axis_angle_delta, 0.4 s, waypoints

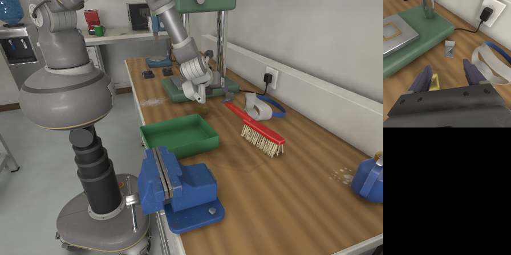R 550 -164 98, 57 53 -63, 78 -60 20, 76. Camera 204 -945 444, 25 82 -52, 95 -31 -3

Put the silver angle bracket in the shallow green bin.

position: 5.9 4.4 -2.8; rotation: 0.65 0.41 -0.64 15.7
